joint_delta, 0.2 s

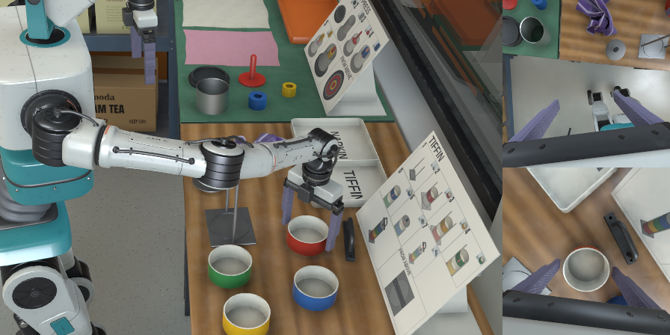R joints 84 26 -103 50 95 -74 -4, 608 -258 36, 0 0 -100, 48 -88 1, 122. L joints 108 54 -81 128 113 -101 77, 320 200 280, 0 0 -100, 0 -100 0, 128. Torso joints 385. Base. Camera -53 -1406 1222, 32 73 -61, 93 -35 7

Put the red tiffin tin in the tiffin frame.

R499500500499500500494463
